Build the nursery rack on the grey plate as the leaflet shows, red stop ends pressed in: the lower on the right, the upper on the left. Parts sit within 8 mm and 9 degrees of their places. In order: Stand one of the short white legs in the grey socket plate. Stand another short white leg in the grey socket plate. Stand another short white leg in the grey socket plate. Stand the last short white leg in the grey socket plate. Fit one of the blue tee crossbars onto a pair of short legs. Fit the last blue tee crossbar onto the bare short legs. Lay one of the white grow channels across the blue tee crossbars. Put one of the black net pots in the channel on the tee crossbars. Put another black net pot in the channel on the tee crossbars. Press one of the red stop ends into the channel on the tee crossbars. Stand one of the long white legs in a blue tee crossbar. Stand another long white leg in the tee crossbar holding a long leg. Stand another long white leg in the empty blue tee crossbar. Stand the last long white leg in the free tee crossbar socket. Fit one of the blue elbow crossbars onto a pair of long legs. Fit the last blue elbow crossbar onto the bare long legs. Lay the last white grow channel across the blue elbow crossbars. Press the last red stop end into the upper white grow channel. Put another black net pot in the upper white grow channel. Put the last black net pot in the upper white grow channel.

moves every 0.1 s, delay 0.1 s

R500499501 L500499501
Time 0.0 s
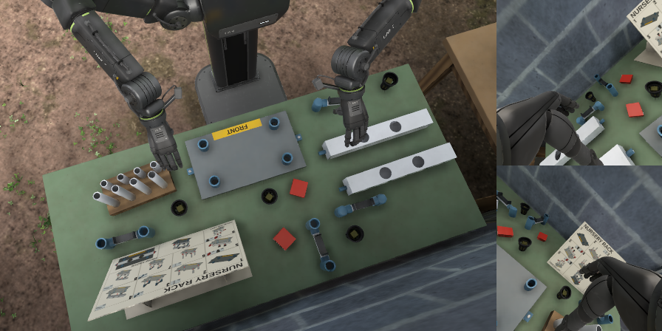C576 R451733325500600500531500405081t513490603i518589604m503590605r489590602l476588586e398668403 L567731339500600500469500595081t513510603i518411604m503410605r489410602l476412586e605684424

R499499501
R495500502499500499500e493507501
R488501504498499498500e482517504
R482503505498498497500e470531506
R479507506497496497500e461546506
R482512506496495496500e458561503
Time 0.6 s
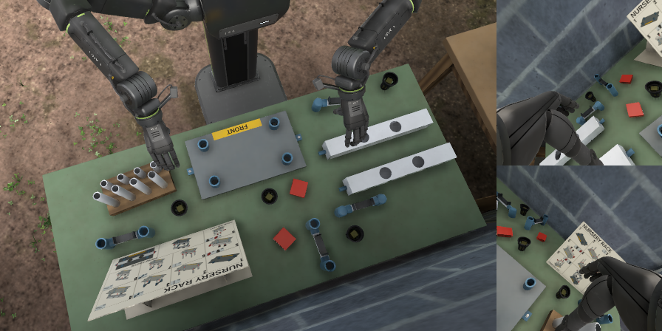C576 R448734326502600499532498405081t513490603i518589604m503590605r489590602l476588586e393673405 L567731339500600500469500595081t513510603i518411604m503410605r489410602l476412586e605684423

R490516506494492495500e460575498 L500500501
R503518505493489495500e468584490
R518517503492487495500e479585482
R530513502491485496500e492583472
R539508501490485497500e504576468
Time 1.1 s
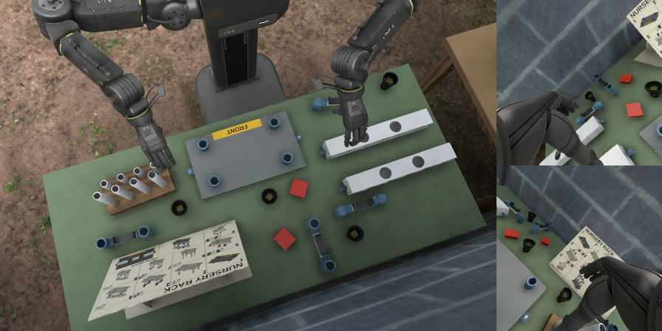C576 R445740327510599491543488410081t513490603i518589604m503590605r489590602l476588586e377703404 L566731339500600500469500595081t513510603i518411604m503410605r489410602l476412586e605684423

R541502501490485498500e511563466
R538498502491488499500
R529496502493491499500
R517497502
hold
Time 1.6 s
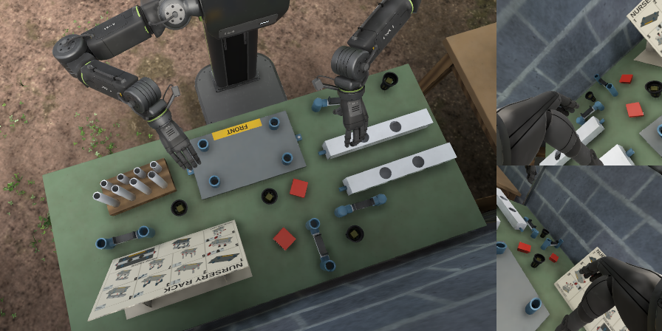C576 R461741327515597481558476422081t513490603i518589604m503590605r489590602l476588586e380728392 L567731339500600500469500595081t513510603i518411604m503410605r489410602l476412586e605684423

R502499502
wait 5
R500499502
hold
hold
R500498501
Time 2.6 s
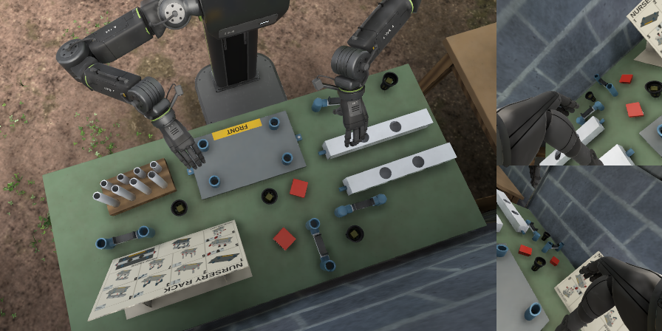C576 R462741327516597480559474424081t513490603i518589604m503590605r489590602l476588586e381730391 L567731339500600500469500595081t513510603i518411604m503410605r489410602l476412586e605684423

R499492496500503500500t500506501i500494501m500494500r500494500l500496502
R498485488500507500500t500511501i500489501m500488500r500488500l500491504
R494482473500512501500t500511501i500487501m500488500r500488500e520515473
R492482459500516501500t500512500i500489500m500488500r500489500e523508469
R489485447500520501500t500505500i500498500m500499500r500495500l501495502e525499467
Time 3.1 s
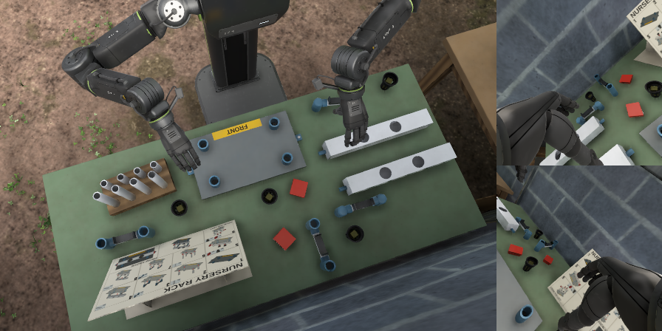C576 R461737321514597479553475419064t513500605i518577606m503578605r490578602l476580589e384733387 L566731339500600500469500595081t513510603i518411604m503410605r489410602l476412586e604684423

R488486440500521501500t501524499i500489500m500494500r500494500l501493502e526491467
R487487437500522501500t500503500i500497500m500496500r500497500e526485468
R486487437500521500500t500501500i500497500r500496500l500496501e526480470
R483488440500520500500m500497500e523477475
R479489445500518500500e520476480
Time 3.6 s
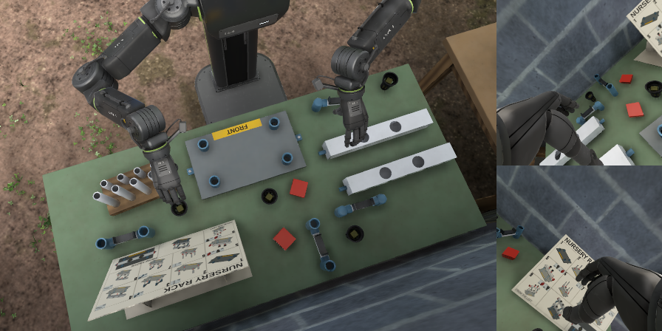C576 R456732296507597478527477407047t513511605i518570606m503571605r490571602l477572592e394729373 L567731339500600500469500595081t513510603i518411604m503410605r489410602l476412586e604684424

R474493455500516500500e514480487
R469497466500514500500e508487493
R463502479500513500500
R457507491500513500500
R451511504501513500500
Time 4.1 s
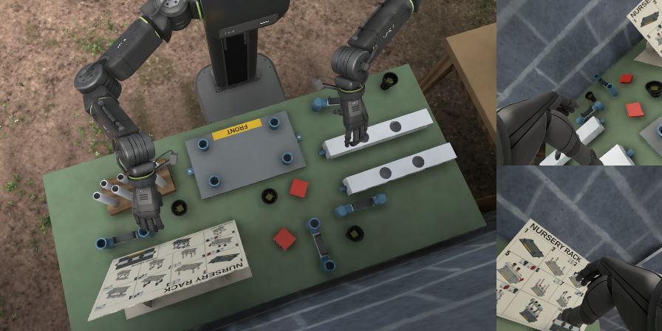C576 R443730280503598478506478403048t513509605i518570606m503570605r490570602l477572592e400722368 L567731339500600500469500595081t513510603i518411604m503410605r489410602l476412586e605684424

R446514516501514500500
R443514524502515499500
R442512530503515499500
R442508533503514499500
R443503536504513499500
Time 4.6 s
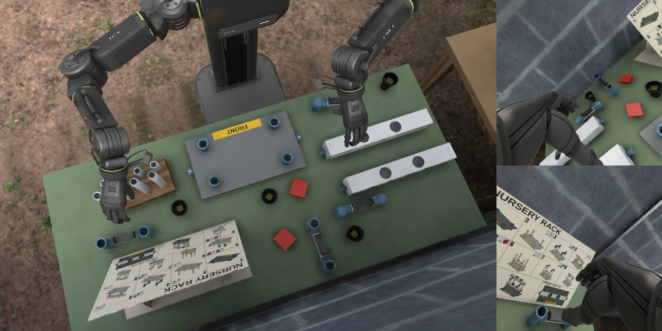C576 R420736287500598481486481403048t513509605i518570606m503570605r490570602l477572592e389723379 L566731339500600500469500595081t513510603i518411604m503410605r489410602l476412586e605684424

R444498538504512499500
R447495539504511499500
R452495536504510499500
R459500533504508499500
R466509528504507499500
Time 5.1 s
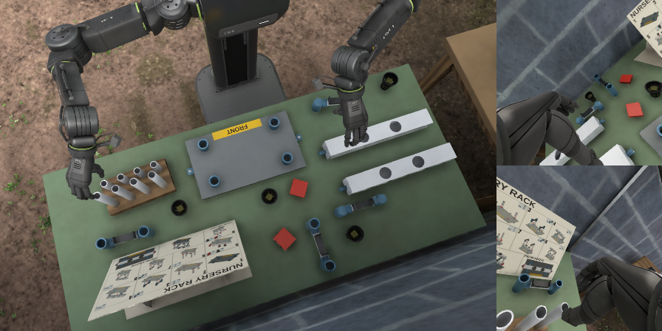C576 R398736302499599486470486406048t513509605i518570606m503570605r490570602l477572592e378719396 L566731339500600500469500595081t513510603i518411604m503410605r489410602l476412586e605684424

R472520523504506499500
R478531518504506499500
R483542514504506499500
R490551509505506499500
R495558505505506499500
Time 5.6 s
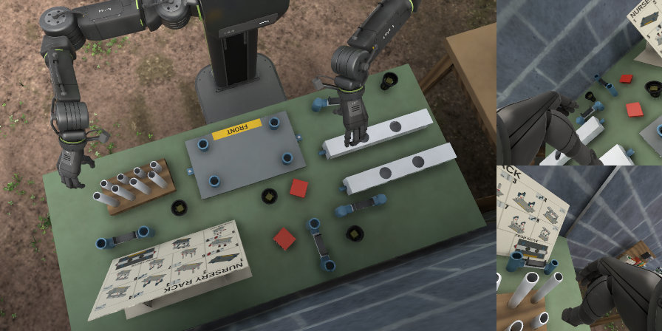C576 R387747310499600491461492408048t513509605i518570606m503570605r490570602l477572592e374716407 L566731339500600500469500595081t513510603i518411604m503410605r489410602l476412586e605684423

R499560502505505499500
R500558501505504500500
R501548501504503500500
R500536501503502500500
R500520501502501500500
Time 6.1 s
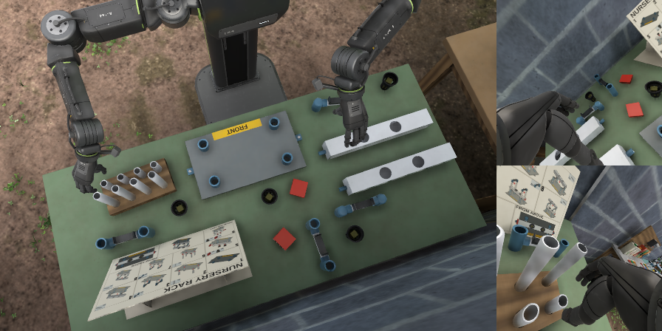C576 R386771311500600499455499411048t513509605i518570606m503570605r490570602l477572592e375718406 L566731339500600500469500595081t513510603i518411604m503410605r489410602l476412586e605684423

hold
R501502501
hold
R501499501
hold
hold
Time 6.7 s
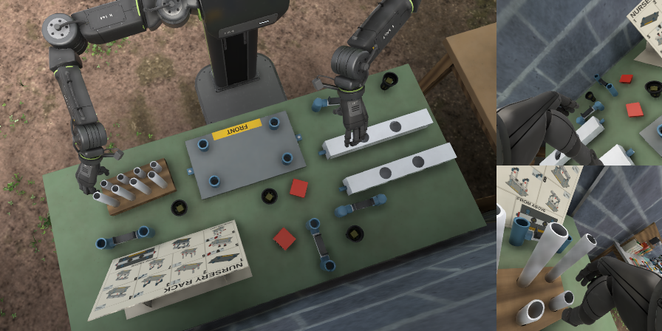C576 R386775311500600500455500411048t513509605i518570606m503570605r490570602l477572592e375719404 L566731339500600500469500595081t513510603i518411604m503410605r489410602l476412586e605684423

hold
R501498501
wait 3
R500504501t500504500i500496500m500495500r500495500l500496500
R499511501
R499520501500501500500t500504500i500496500m500495500r500495500l500496500
R499526501t500504500i500495500m500495500r500495500l500496500
R500529501t500504500i500494500m500495500r500495500l500496500
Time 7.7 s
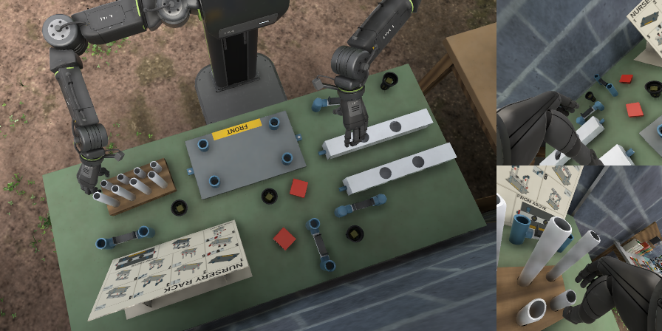C576 R386778311500600500454500411041t513512605i518566606m503565605r490565602l477568592e375719403 L566731339500600500469500595081t513510603i518411604m503410605r489410602l476412586e605684423

R501528502t500504500i500494500m500495500r500495500l500496500
R501519502t500505500i500493500m500495500r500495500l500496500
R501510502t500505500i500493500m500495500r500495500l500496500
Rt500505500i500493500m500495500r500495500l500496500
Rt500505500i500493500m500495500r500495500l500496500
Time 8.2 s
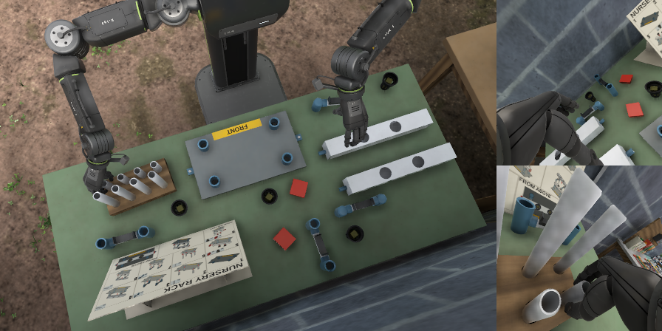C576 R386788311500600500454500411026t513519605i518557606m503558605r490558602l477562592e376721401 L566731339500600500469500595081t513510603i518411604m503410605r489410602l476412586e605684423

Rt500506500i500493500m500495500r500495500l500495500
Rt500501499i500498499m500494499r500495500l500495500
R500493501t500508498i500494498m500499499r500493500l500491500
R500483501t501516495i499490496m500498498l500492500
R500468501498498500500t501517495
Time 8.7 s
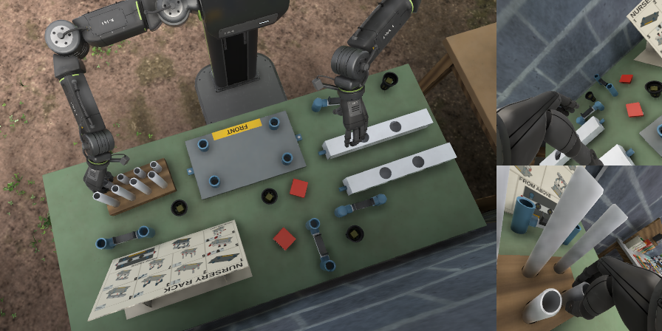C576 R386788311500600500454500411020t513520605i518553606m503552606r490550602l477554592e376721401 L566731339500600500469500595081t513510603i518411604m503410605r489410602l476412586e605684423

R501454502494494499500t502515496m500497499
R502444504491490498500m500496499e492489525
R505438507489486497500i500489497
R510441511489485498500t502516495i500488496m500495498
R517448517491485499500t502518495i499487496
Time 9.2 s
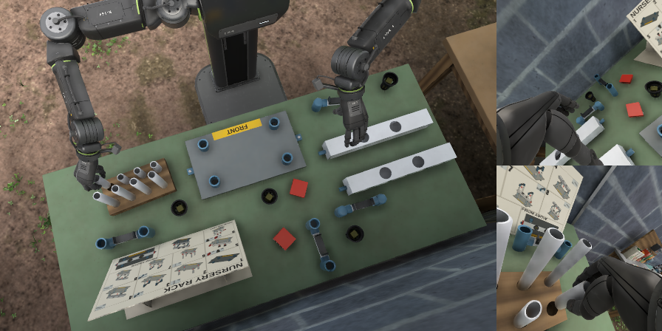C576 R387770311502600492462493408018t513522604i518553606m503553605r490546602l477548592e374717409 L566731339500600500469500595081t513510603i518411604m503410605r489410602l476412586e605684423

R525460523493486500500t502520494i499486495m501494498
R532474529495487500500
R540488533496487500500
R549500536497486501500
R556508534498486502500
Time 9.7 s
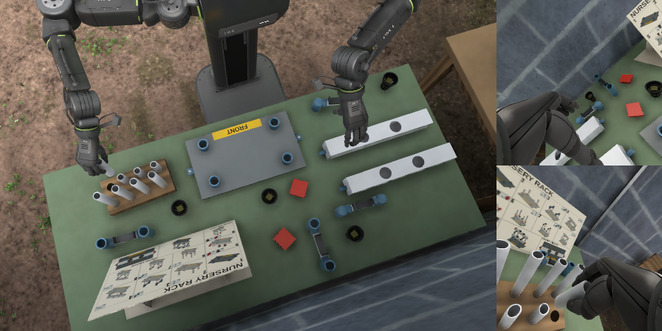C576 R397754320505598482482483403018t512523604i518553606m504553605r490546602l477548592e372712421 L566731339500600500469500595081t513510603i518411604m503410605r489410602l476412586e605684423

R562513530500486502500
R567516523501486502500
R569518515503486502500
R570519508504487503500
R570518501505488503500
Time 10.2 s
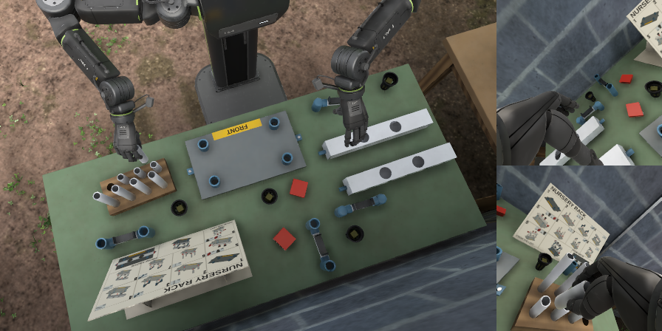C576 R422759331505598482502482402018t512523604i518553606m504553605r490546602l477548592e372712420 L566731339500600500469500595081t513510603i518411604m503410605r489410602l476412586e604684423

R570517494505488503500
R570515488505489503500
R568512480506490503500
R566510474506490503500t503514496i499489496m500496498e542530429
R562509470506491502500e546524436
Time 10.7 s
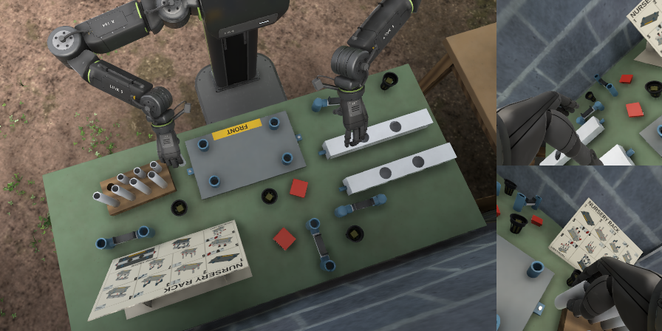C576 R451767328502600491519490402018t512523604i518553606m504553605r490546602l477548592e380724393 L566731339500600500469500595081t513510603i518411604m503410605r489410602l476412586e604684423

R556510469505492502500t503517495i499488496m500495498
R545513475505494502500t503519494i499487496
R530517483503496501500t502520494m500495498
R516516491i499486495 L500499502
R506511496500499500500
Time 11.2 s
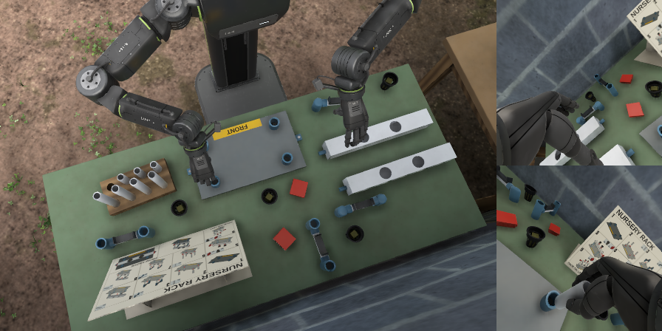C576 R473772316500600500529500404018t514523604i519553606m504553605r490546602l477548592e397732372 L567731339500600500469500595081t513510603i518411604m503410605r489410602l476412586e604684424

hold
hold
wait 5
R499500501
hold
hold
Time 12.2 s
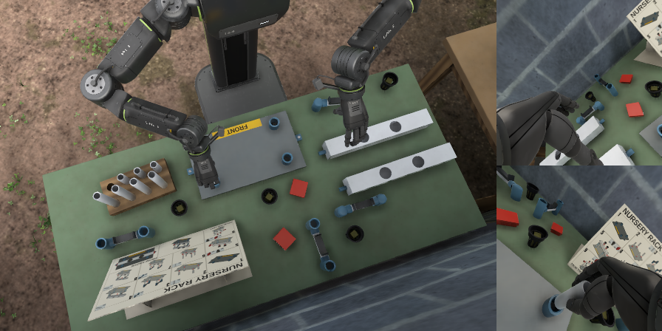C576 R474775315500600500530500405017t513523604i519553606m503553605r490546602l477548592e398733371 L567731339500600500469500595081t513510603i518411604m503410605r489410602l476412586e605684424

R500499501
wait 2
R500501502
R500504502499500500500
R500507502
R500508502
R500509501
